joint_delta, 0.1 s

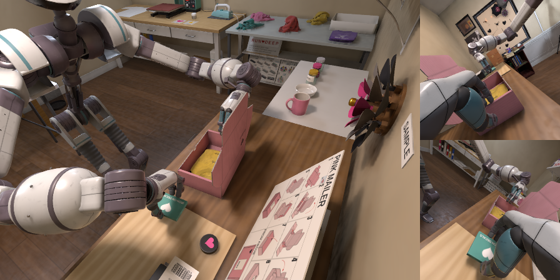R joints 88 47 -53 85 102 -86 -65, 748 -245 90, 1 0 -100, -12 99 0, 63, tips 21 16 153, 30 99 155, 6 99 154. L joints 71 41 -34 91 104 -74 -57, 740 154 88, 4 -37 -93, -7 93 -37, 30, tips 21 -33 153, 30 -84 155, 5 -83 154. Torso joints 435. Base. Camera 1099 -491 698, -42 61 -67, 85 53 -6

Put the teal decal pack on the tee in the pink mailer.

R508496501502500494511485t501524496i500483498m500492498 L500500499499498499501499t500500500i500500500m501501501
